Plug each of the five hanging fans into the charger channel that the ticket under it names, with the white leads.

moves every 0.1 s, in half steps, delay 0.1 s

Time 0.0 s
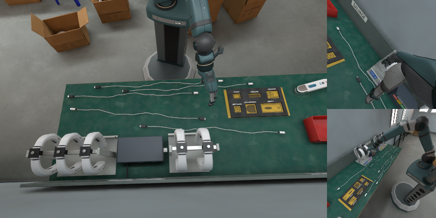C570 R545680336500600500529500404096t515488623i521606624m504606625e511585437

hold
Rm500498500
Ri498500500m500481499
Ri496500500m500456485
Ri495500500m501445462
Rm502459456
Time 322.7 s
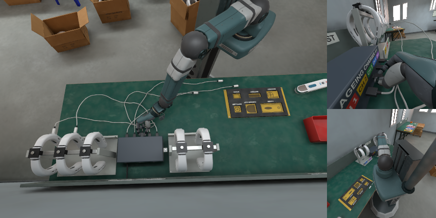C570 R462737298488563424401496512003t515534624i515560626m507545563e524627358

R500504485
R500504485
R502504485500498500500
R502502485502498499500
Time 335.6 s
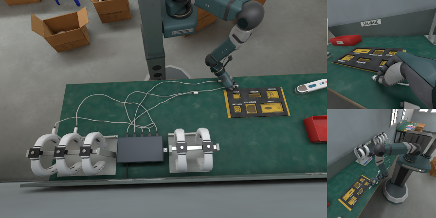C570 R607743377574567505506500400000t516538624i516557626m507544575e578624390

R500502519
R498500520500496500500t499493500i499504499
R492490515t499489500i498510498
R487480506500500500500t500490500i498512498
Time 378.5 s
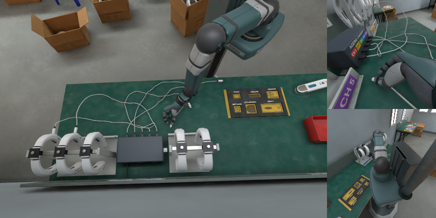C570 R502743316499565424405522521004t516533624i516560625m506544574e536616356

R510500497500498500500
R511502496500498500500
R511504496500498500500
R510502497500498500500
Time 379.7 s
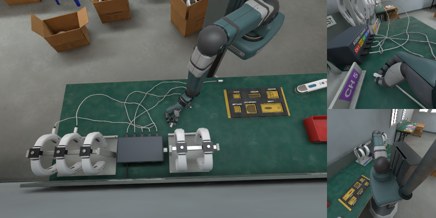C570 R505743315500565424404522519003t515534624i515561626m506544574e537617355

R498500501506490513500i499505499
R499502503507490515500i499505499
R497502503504490513500
R496504501504492513500i500501500
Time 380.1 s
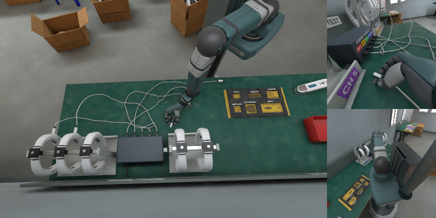C570 R505744316499568427402513513010t515529624i515565625m506544574e537619355

R496504501504492511500i500499501
hold
hold
R500502500500500500500
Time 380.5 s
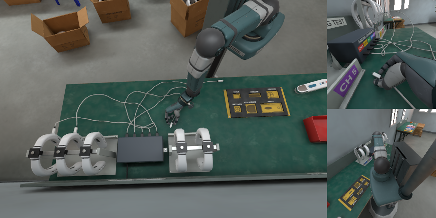C570 R504744316498569428401507510010t515529624i516564625m506544574e537620355

Ri500501500
hold
R499502498
Rt500505500i500496500
hold
R499502498i500495500
Rt500504500i500495500
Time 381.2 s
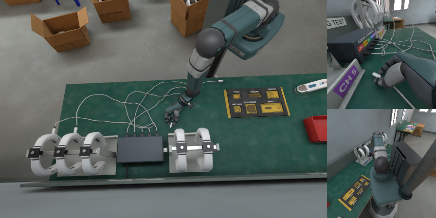C570 R504744316498569428401507510004t515533624i516560626m506544574e536620355

Rt500504500i500495500
Rt500504500i501494500
Rt500502499i500496498
Rt501508497i502490496m500500498
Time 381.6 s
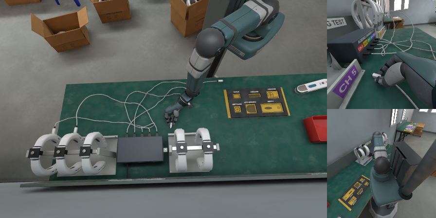C570 R504744316498569428401507510000t515535625i516558626m506544574e536620355

Rt501514495i502486494m500500497
Rt502515494i503485494m500500497
Rt501510497i501490497m500500497
Rt501507498i501492497m500500497
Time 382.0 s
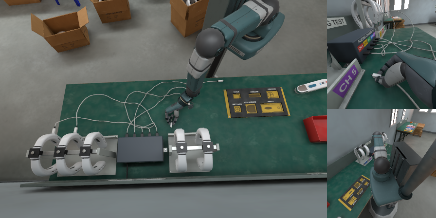C570 R504745316498569428401507510000t515537624i517557625m506544571e536620355

Rt501505499i501494498m500500497
Rt501507498i501492497m500500497
Rt501506498i501494498m500500497
R498500501499500498500m500500497
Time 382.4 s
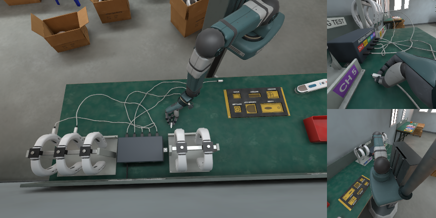C570 R504744316498569428401507510000t515536624i516556625m506544567e536620355

R495496504498508488500m500500497
R491494505497516478500
R490494507495520472500
R490492507494522473500
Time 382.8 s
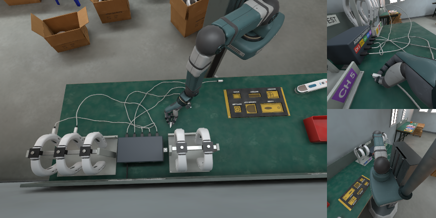C570 R503744316500568426404521519000t515536624i516557625m506544564e536617356

R490494509494524473500
R490494507492524475500
R492496507492524475500
R492496507491526478500
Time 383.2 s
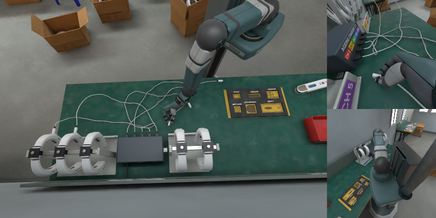C570 R501742318499563423414540533000t515536624i516557625m506544564e537613358

R494498508491526478500
R494498508489526478500
R494498506490528480500
R494500506488528481500
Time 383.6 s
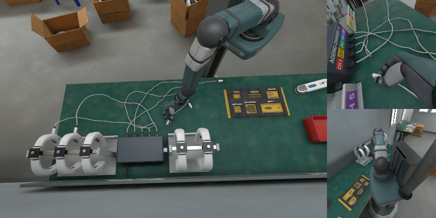C570 R499742319493558419430555545000t515536624i516557625m506544564e537611359

R495500506488528483500
R496500508486528483500
R496500508487528485500
R495502506485528486500
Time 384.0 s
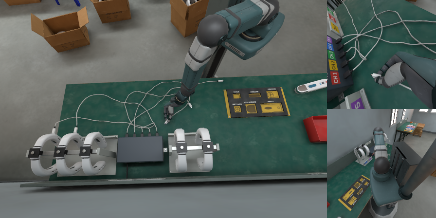C570 R498742320484552416445566551000t515536624i516557625m506544564e537610359

R497502505485530486500
R497502505486528488500
R499500503491518492500
hold
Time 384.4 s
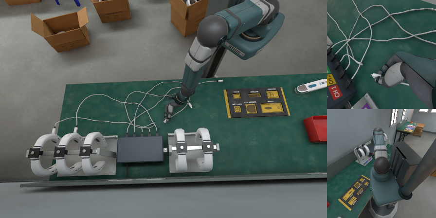C570 R497742321472545415463576553000t515536624i516557625m506544564e537611359

R500500500500500500500
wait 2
R500502500
R500506500t501504499i501495499
Rt500501500i500498500
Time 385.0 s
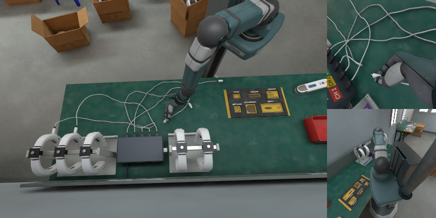C570 R497742321471545415464577553000t515536624i516557625m506544564e537611358

Rt500499500i500501500
Rt500497500i500503499
hold
hold
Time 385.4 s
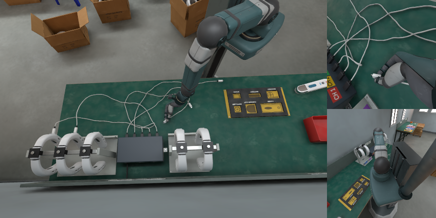C570 R497743321471545415463577553003t515534624i516559625m506544564e537611358

hold
Ri499502500m500499503
Rt500499500m500497504
R499500503m500500507
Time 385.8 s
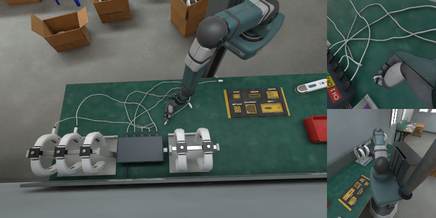C570 R497743321471545415463577553004t515533624i516561625m506543566e537611358

R498500507500502500500m500501505
R499500509i500501501m500501504
R500502508500502500500m500502505
R499502509
